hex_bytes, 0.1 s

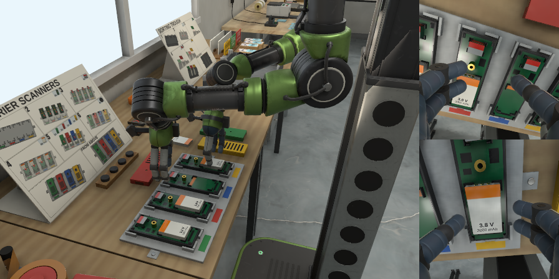R 11 567 854, 0 100 1, 31 -1 95, 52, tips 0 -35 146, 12 34 146, -12 34 146. L -115 520 717, 0 100 0, 12 0 99, 48, tips 0 33 146, 12 -32 146, -12 -32 146. Base. Camera 623, 0 52 86, 100 0 0

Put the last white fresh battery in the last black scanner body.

7D89027738027FC88995580080080080080080080080080082694D8457F080B8529E5800800800800800800800800800800800800
